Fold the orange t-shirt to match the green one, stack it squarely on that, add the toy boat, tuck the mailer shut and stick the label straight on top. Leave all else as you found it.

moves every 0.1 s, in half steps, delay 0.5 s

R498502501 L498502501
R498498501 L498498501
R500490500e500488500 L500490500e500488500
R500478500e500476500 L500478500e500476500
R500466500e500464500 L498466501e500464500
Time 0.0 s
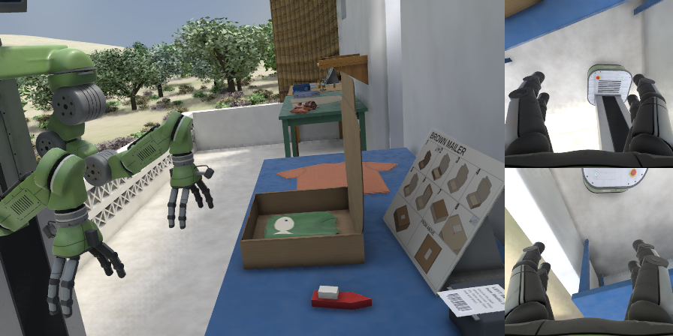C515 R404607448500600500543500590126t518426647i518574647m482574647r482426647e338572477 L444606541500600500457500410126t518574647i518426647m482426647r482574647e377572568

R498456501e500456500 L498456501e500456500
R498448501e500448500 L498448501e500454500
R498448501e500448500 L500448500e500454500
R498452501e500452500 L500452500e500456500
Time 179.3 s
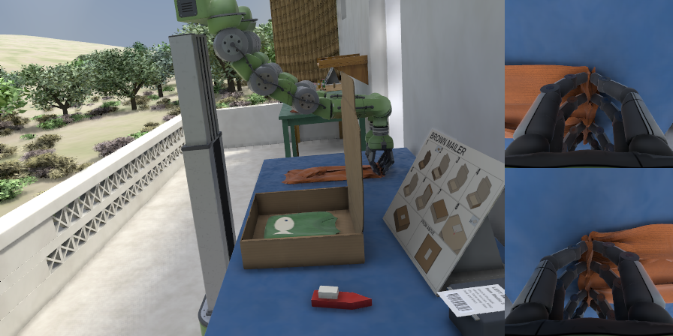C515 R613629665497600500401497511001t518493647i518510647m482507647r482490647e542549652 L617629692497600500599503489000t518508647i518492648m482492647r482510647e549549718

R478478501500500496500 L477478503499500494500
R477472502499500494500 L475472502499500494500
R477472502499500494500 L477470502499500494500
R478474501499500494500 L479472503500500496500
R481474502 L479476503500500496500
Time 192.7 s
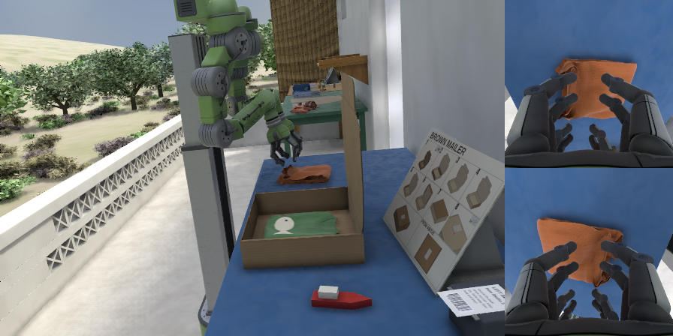C515 R524609674524597498404525511034t518475646i518525646m482525647r482475646e461564618 L531609702525597497596475490035t518525646i518474646m482475646r482525646e475562768

L500502500500500500500
L498502501
hold
R500502500
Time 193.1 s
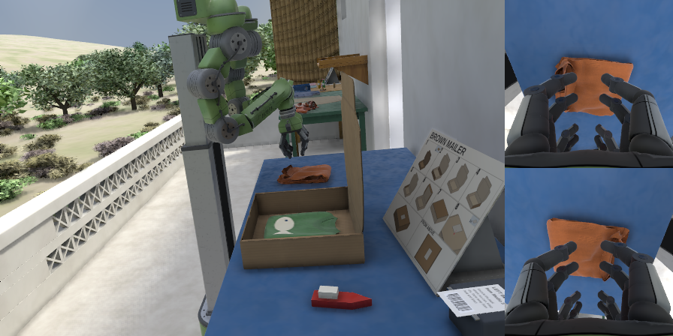C515 R533602672510599499401510511034t518475646i518525646m482525647r482475646e466564631 L536603701510599499599490489035t518525646i518474646m482475646r482525646e478563755

R500504500t500497500i500503500m500503500r500497500 L502504499501500502500t500503500i500497500m500497500r500503500
R504518500500504504500t500491500i500509500m500509500r500491500 L507518497502502504500t500509500i500491500m500491500r500509500
R507532501501506506500t500490500i500510500m500511500r500490500 L515532494501506506500t500510500i500490500m500490500r500510500
R509540500501508508500m500508500r500492500 L518540492501508506500
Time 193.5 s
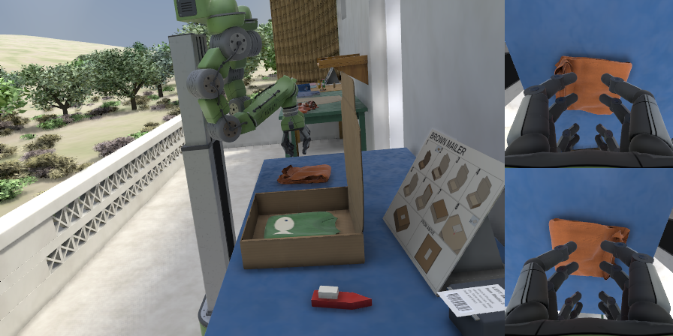C515 R534602672509600499401509511034t518475646i518525646m482525647r482475646e467563633 L537602701509600499599491489035t518525646i518474646m482475646r482525646e479562753

R509542500501508508500 L518542492501510508500
R511540500501508508500 L518542492501510508500
R509540500502508505500t500499500 L516540493501508506500
R504538500502506504500 L509538496
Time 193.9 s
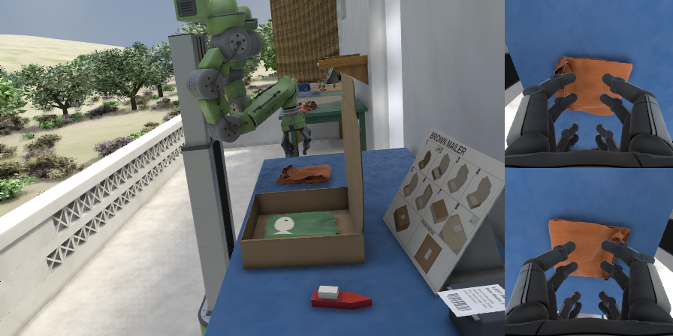C515 R534603672508600499401508512041t518472646i518528646m482528647r482472647e468564633 L537603701508600499599492488041t518529647i518472646m482472646r482528646e480563752

R500536500 L502536499
R498534501 L500534500
R498532501 L498532501500500500500
R500520500 L500520500
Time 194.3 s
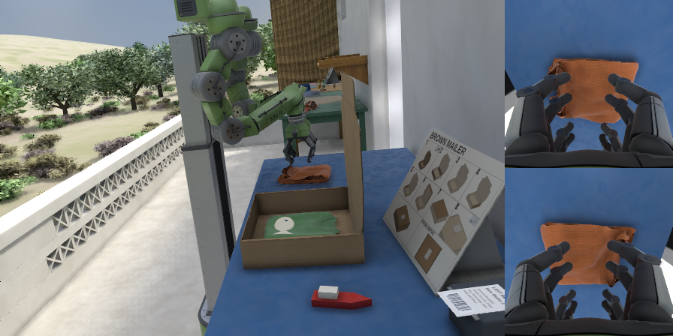C515 R536611672501600499402502518054t518465646i518535646m482535647r482465646e470566635 L541611699502600500598498482055t518536646i518465646m482465646r482535646e483565748

hold
hold
L498502501
hold
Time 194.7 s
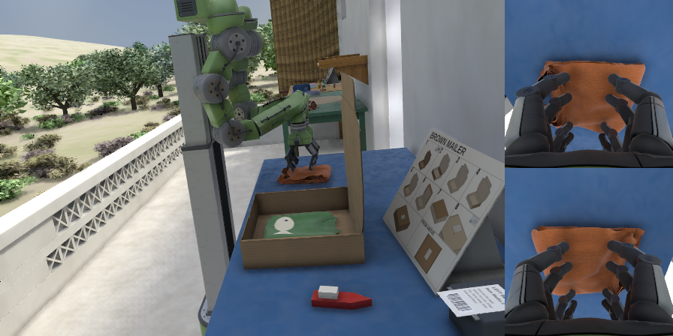C515 R536618672499600500402499521055t518464646i518535646m482535647r482464646e470568636 L543618699500600500598500480055t518536646i518464646m482465646r482535646e484568747

hold
R498506501 L500506500
R498512501 L500512500
R500518500 L500516500
R500520500 L500520500
R500518500 L498518501
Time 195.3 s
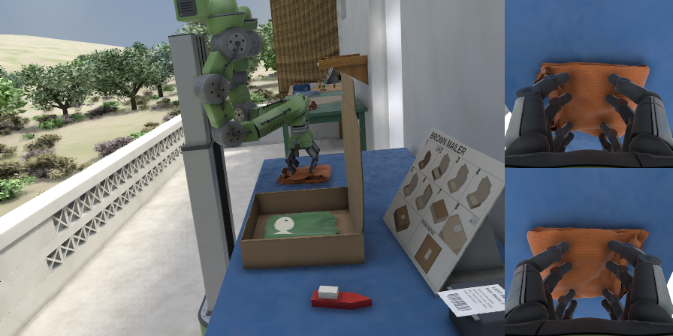C515 R536621672500600500402500520055t518464646i518535646m482535647r482464646e470569636 L543621699500600500598500480055t518536646i518464646m482465646r482535646e484568747

R499514498 L498514501
R499508498 L500508500
hold
hold
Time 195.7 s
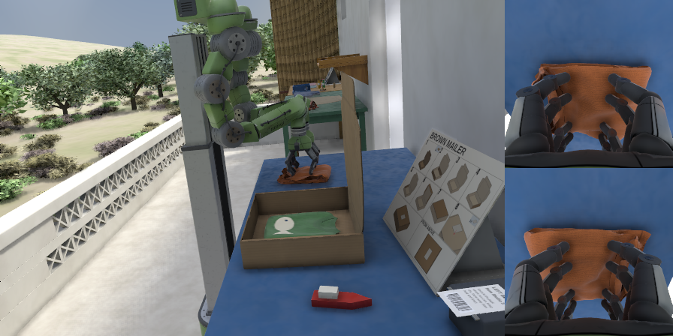C515 R536623672500600500402500520055t518464646i518535646m482535647r482464646e470569635 L543623699500600500598500480055t518536646i518464646m482465646r482535646e484568747

hold
hold
R500506500 L500504500
R500510500 L500508500
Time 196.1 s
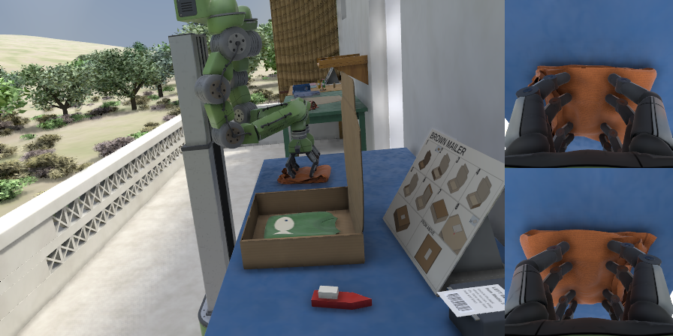C515 R536625672500600500402500520055t518464646i518535646m482535647r482464646e470570635 L543626699500600500598500480055t518536646i518464646m482465646r482536646e483569747

hold
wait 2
R498506501 L498506501r500501501
R498508501 L498508501
hold
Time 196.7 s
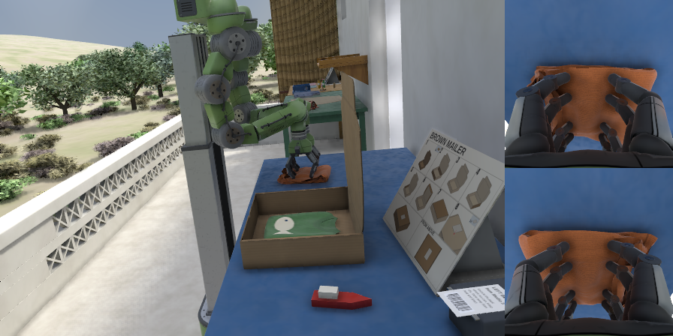C515 R536626672500600500402500520055t518464646i518535646m482535647r482464646e469570635 L543626699500600500598500480055t518536646i518464646m482465646r482536646e484569747

R500504500r500499500
hold
Rm500501500
Rr500499501 L500504500499500503500
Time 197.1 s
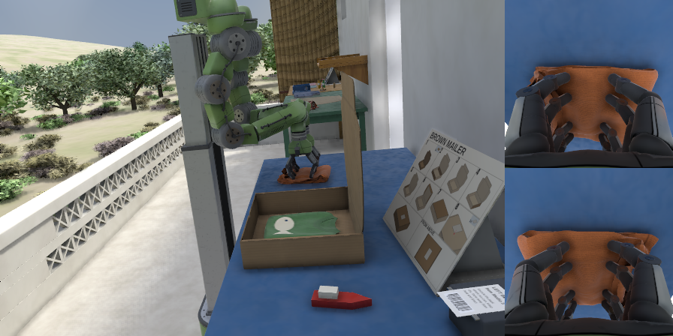C515 R536627672500600500402500521055t518464646i518535646m482535647r482464646e469570635 L543627699500600500598500480055t518536646i518464646m482465646r482536646e483569747

R502502499501500506500 L502504499501500508500
R502502499501500513500 L502504499503500512500
R503502501502500510500 L502504499502500510500
hold
R500504500r500499500
Lr500501500
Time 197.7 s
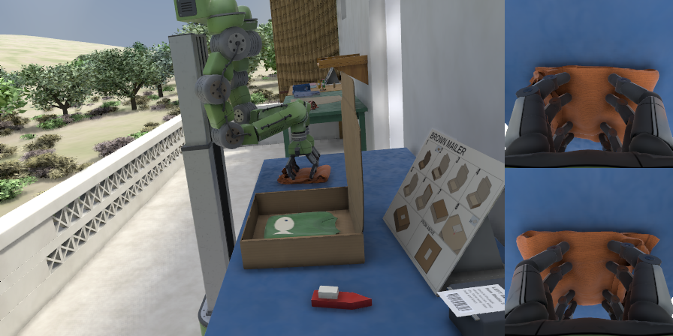C515 R536627672500600500402500521055t518464646i518535646m482536647r482464646e469570635 L542627699500600500598500480055t518536646i518464646m482465646r482536647e483569747

Ri500501500 Lt500501500i500499500
R498504501t500494500i500507500m500506500r500492500 L498504501t501507500i500494500m500493500r500508499
R496504500t500488500i500512500m500512500r500485499 L496504502500500500500t501515500i500488500m500488500r500515499
R494502501t500484500i500517500m500516500r500477498 L494502501t501522499i500484500m500483500r500523499
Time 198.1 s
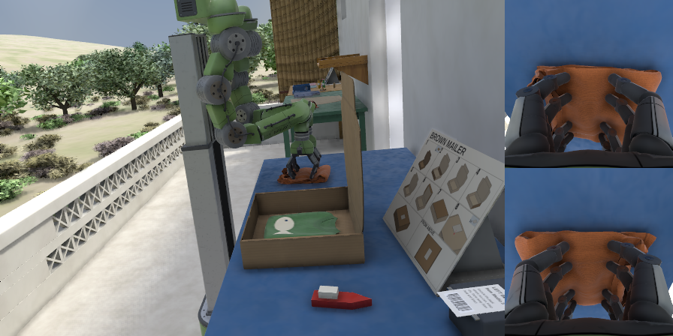C515 R537627672494600501402494520055t518464646i518535646m482536647r482464647e472570637 L543627699494600501598506480055t518536646i518464646m482465646r482535647e486569745

R492502501499500498500t500481500i500518500m500518500r500472497 L492502501499500498500t500526498i500482500m500482500r500528498
R494502501t500479500i500519500m500519500r500470496 L492504501t500528496i500480500m500481500r500531496
R495504502t500484500i500519499m500519499r500470494 L495504502t499524495i500481500m500482500r500531494
R495504502t500489500i500514499m500514499r500477494 L494504501t499515497i500486500m500486500r500524494
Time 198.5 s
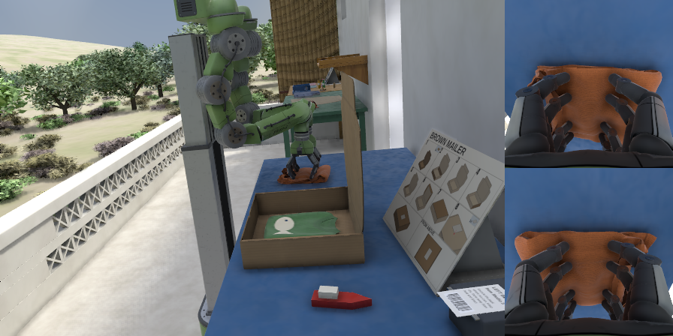C515 R536627672494600501402494520058t518463646i518537646m482537647r482463647e472570637 L543627699494600501598506480058t518537646i518463646m482463646r482537646e486569745

R494502501499500498500t500494500i500508500r500486496 L494502501501500497500t500500502
R494502501m500503500r500495499 L494502501t500492504r500503499
R492502501r500502502 L494502501t500491504r500489505
R492502501r500507504 L494502501t500494502r500484507
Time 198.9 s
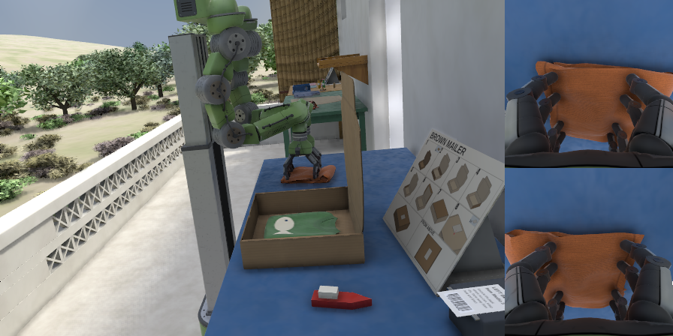C515 R535627672495600501402495520101t518440647i518557647m482557647r482434645e470570636 L541627699495600501598505480108t519567645i518443647m482443647r482565645e484569746

R494502501t500501500r500511505 L493502503t500496502r500485506
R494504501t500502501i500498501m500497501r500512506 L493504503t500495502i500505502m500506502r500489505
R494504501t500506502i500492503m500491503r500516507 L492504501499500498500t500492502i500512503m500512503r500486505
R492502501499500498500t500510503i500485504m500485504r500520507 L492504501t500490503i500516504m500516504r500483506
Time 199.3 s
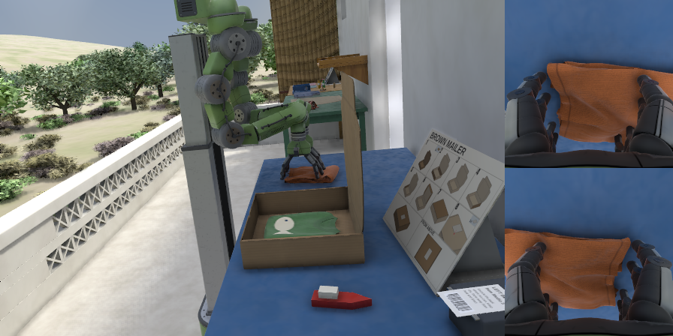C515 R534627673496600500402496520126t518428647i518572646m482571646r482412640e469570635 L540627699496600501598504480126t519577644i518429647m482428647r482589639e483569748

R492502501t500511503i500483504m500483504r500521506 L492504501
R492504501 L492504501t500497501i500504501m500504501r500492502
R495504502t500503500i500495500m500495500r500508501 L492504501t500502499i500497499m500497499r500499500
R494504501t500498499i500502499m500502499r500502500 L493504503t500503498i500495498m500494498r500502499
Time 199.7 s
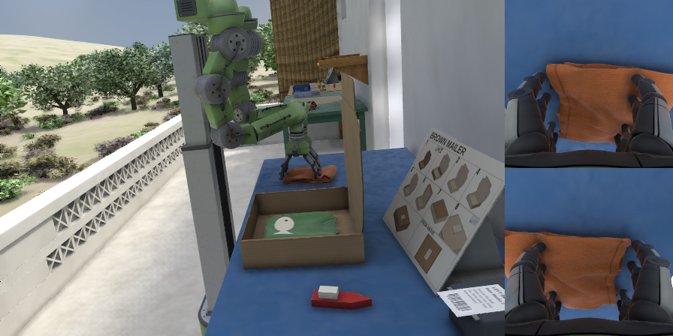C515 R532627673496600500402496520126t518429647i518571647m482571647r482421645e469570634 L539627699496600501598504480125t518570647i518429647m482429647r482574646e482569748

R492504501t500497498i500505498m500505498r500499498 L493504503i500495498m500495498r500502499
R492504501500500500500i500505498m500505498r500499498 L492504501i500497498m500497498r500500499
R492504501t500499498i500504498m500504498r500500498 L494504501500500500500t500500499r500499499
R494502501t500500499i500502498m500502498 L494504501r500498499
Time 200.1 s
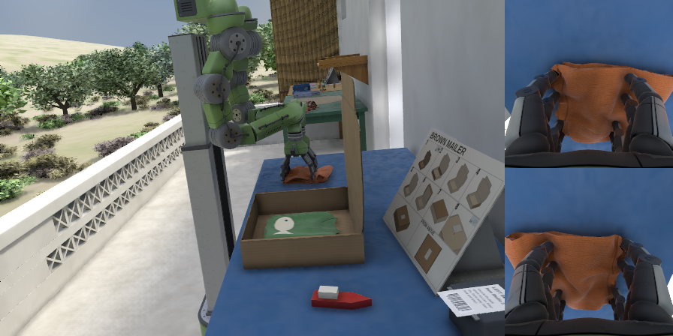C515 R531627673497600500402497520099t518440650i518555651m482554651r482439651e467570633 L537627700498600500598502480102t518561650i518444651m482444651r482563650e481568750

R494502501t500501499 L495504502i500499499m500499499
R495502502 L493504503
R493502503i500501499r500501499 L492504501r500499500
L494502501500500500500
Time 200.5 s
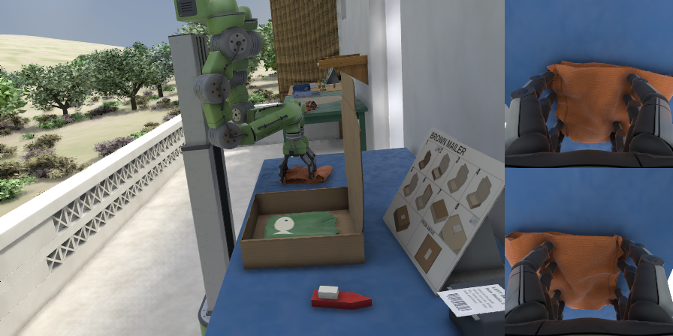C515 R530627674498600500402498521103t518438648i518558650m482557649r482437649e467569633 L536627700497600500598503480110t518565648i518438649m482438649r482567648e480568751

Rm500501499
hold
Rr500501500
hold
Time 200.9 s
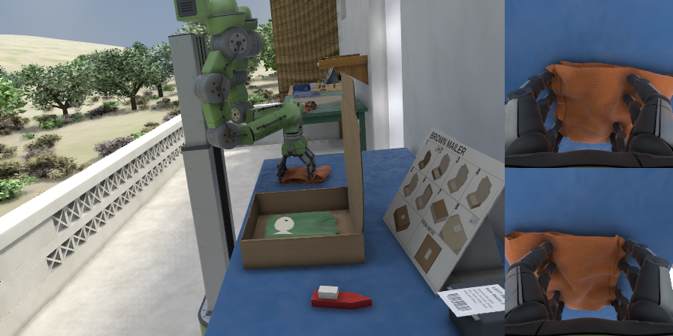C515 R529627674498600500402498521105t518439647i518559648m482558648r482436648e466569632 L535627700498600500598502480111t518564647i518438647m482438647r482566647e479568752

R500492500 L500494500i500499500m500499500
R498478501501500497500t500499500i500502500m500502500 L500478500499500498500t500501500i500498500m500498500r500499500
R498468501500500496500t500497500i500503500m500504500r500499500 L500468500t500502500i500496500m500496500r500501500
R497466499i500503500m500504500 L500464500501500497500t500503500r500501500
R500474500499500498500 L498474501501500497500
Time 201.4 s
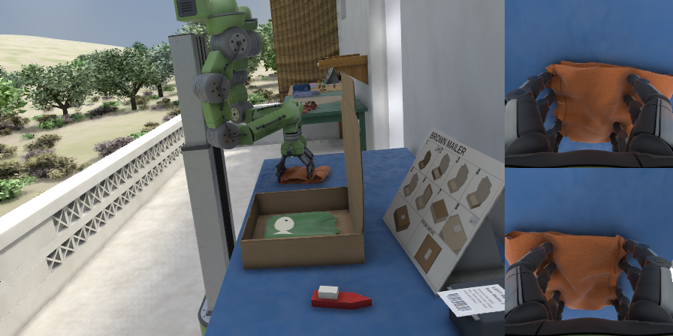C515 R528627674497600500402497520105t518439647i518560647m482559647r482437647e466569631 L534627700498600500598502480111t518564647i518437647m482437647r482567647e479568753

R500490500
hold
hold
R502500499t500501500i500501500 L502500499t500499500i500499500m500499500
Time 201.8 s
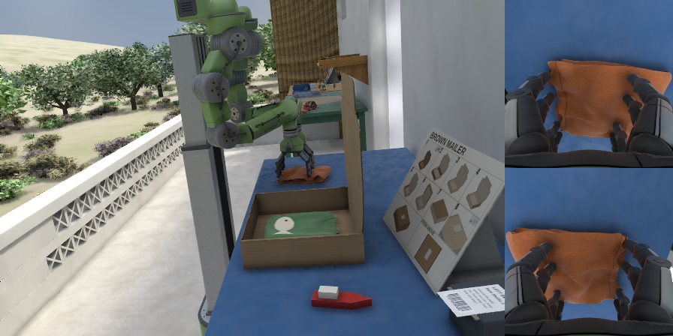C515 R528623674499600500402499521108t518438647i518562647m482561647r482437647e465568631 L534623700499600500598501480114t518565647i518435647m482435647r482566647e479567753

R508494499t500507500i500495500m500494500r500506500 L508494499t500493500i500505500m500505500r500494500
R515488495t500512500i500490500m500488500r500512500 L516488497t500488500i500511500m500511500r500489500
R522484495i500490500m500488500r500512500 L520484496t500489500r500489500
R524484494t500507500i500490500m500488500r500512500 L522484495i500510499m500510499r500489499
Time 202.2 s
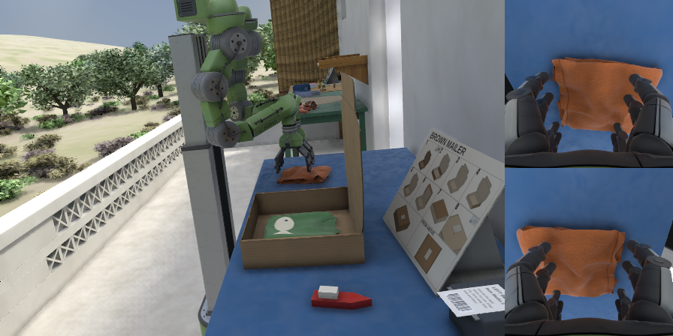C515 R528619674500600500402500521111t518436647i518563647m482563647r482436647e465568631 L534620700500600500598500480118t518568647i518433647m482433647r482567647e479566753

R524484494t500504500i500490500m500488500r500512500 L522484495t500496500i500510500m500510500r500489500
R522484495t500504500i500489500m500488500r500512500 L523484497t500496500i500511500m500511500r500488500
R522484495t500505500i500489500m500488500r500512500 L521482497t500495499i500512500m500512500r500487500
R522484495t500507500i500489500m500488500r500512500 L520484496t500493500i500511500m500511500r500488500
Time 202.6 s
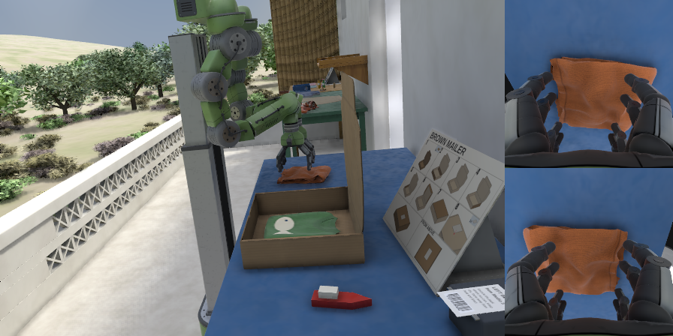C515 R530617673500600500402500521096t518445647i518557647m482555647r482444647e466568632 L536618700500600500598500480102t518559647i518440647m482440647r482559647e480566752

R520488496t500509500i500488500m500488500r500512500 L520488496t500492500i500511500m500512500r500488500
R520492496t500509500i500488500m500489500r500512500 L520492496t500491500i500512500m500512500r500488500
R520492496t500510500i500488500m500495500r500505500 L518494496t500491500i500512500m500512500r500488500
R520494496t500512500i500494500m500495500r500505500 L520494496t500491500i500511500m500511500r500495500
